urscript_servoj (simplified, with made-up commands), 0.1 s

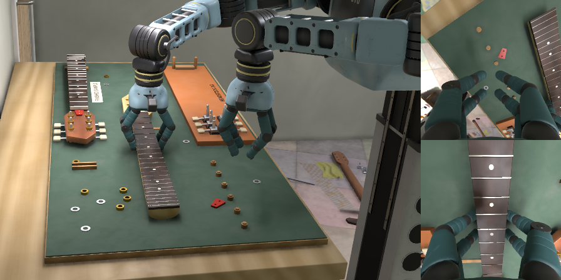R joints 79 1 -89 51 -99 84 -128, 557 5 37, 0 0 -100, 100 -2 0, 42, tips 19 -28 131, 19 30 131, -19 30 131, -19 -27 131. L joints 109 65 -111 122 -85 83 27, 407 241 125, 0 0 -100, 88 -48 0, 14, tips 19 15 131, 19 -15 131, -19 -15 131, -19 15 131. Torso joints 718. Base. Camera 725 1205 574, -23 -89 -40, -97 22 7
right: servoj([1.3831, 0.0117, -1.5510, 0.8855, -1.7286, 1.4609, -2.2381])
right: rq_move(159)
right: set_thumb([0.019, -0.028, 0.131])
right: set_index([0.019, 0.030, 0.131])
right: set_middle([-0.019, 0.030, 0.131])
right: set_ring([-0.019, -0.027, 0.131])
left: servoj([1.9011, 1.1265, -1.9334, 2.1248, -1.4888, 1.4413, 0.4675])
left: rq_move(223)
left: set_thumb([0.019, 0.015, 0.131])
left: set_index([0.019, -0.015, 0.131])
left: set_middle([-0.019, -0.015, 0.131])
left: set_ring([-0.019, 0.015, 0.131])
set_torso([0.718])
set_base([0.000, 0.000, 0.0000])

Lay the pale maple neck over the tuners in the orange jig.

right: servoj([1.4039, 0.0455, -1.5433, 0.9498, -1.7263, 1.4810, -2.1750])
right: rq_move(193)
right: set_thumb([0.019, -0.006, 0.123])
right: set_index([0.019, -0.003, 0.119])
right: set_middle([-0.019, -0.004, 0.118])
right: set_ring([-0.019, 0.004, 0.118])
left: servoj([1.9016, 1.1281, -1.9335, 2.1276, -1.4897, 1.4414, 0.4691])
set_base([0.000, 0.000, 0.0004])
